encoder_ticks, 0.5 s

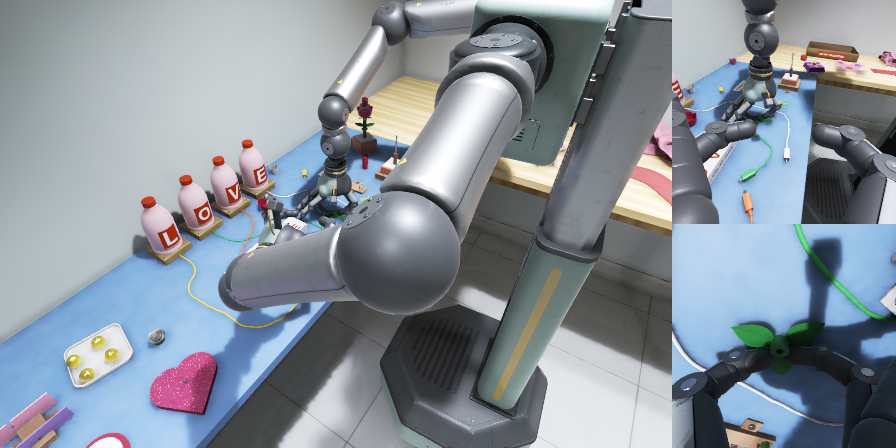R joints 84 -5 -119 83 -59 -5 145, 449 81 781, 5 3 -100, 83 55 6, 9, tips 0 -18 128, 23 102 130, 0 9 130, -23 101 130. L joints 85 97 -125 107 -14 67 127, 350 319 993, 13 -98 -14, -99 -14 0, 46, tips 0 33 129, 23 -96 135, 0 -31 131, -23 -103 129. Torso joints 766. Base. Camera -28 801 1492, 42 -63 -65, -85 -52 -4
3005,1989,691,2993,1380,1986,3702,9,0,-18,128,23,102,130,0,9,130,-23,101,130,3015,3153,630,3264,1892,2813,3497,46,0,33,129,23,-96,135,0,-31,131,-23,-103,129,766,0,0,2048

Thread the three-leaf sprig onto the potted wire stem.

3020,1996,707,3013,1364,1991,3712,0,0,-13,127,23,91,139,0,4,128,-23,90,139,3015,3153,631,3264,1891,2813,3496,47,0,33,130,23,-100,131,0,-31,131,-23,-103,129,766,0,0,2048
